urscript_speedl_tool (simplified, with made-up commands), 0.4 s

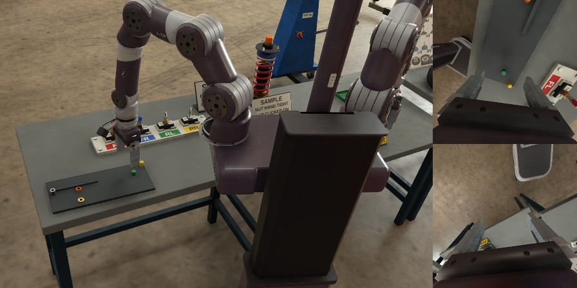R 606 784 1208, 0 100 0, -99 0 -12, 94. L -205 908 1104, 0 100 0, -60 0 80, 85. Base. Camera 1013, 6 60 80, 100 -9 0

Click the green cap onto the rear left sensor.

right: speedl(in_tool([0.000, 0.000, 0.000, 0.00, 0.00, 0.00]), a=5)
right: rq_move(0)
left: speedl(in_tool([-0.022, 0.002, 0.060, 0.01, 0.00, -0.11]), a=5)
left: rq_move(166)
set_base([0.000, 0.000, 0.000])
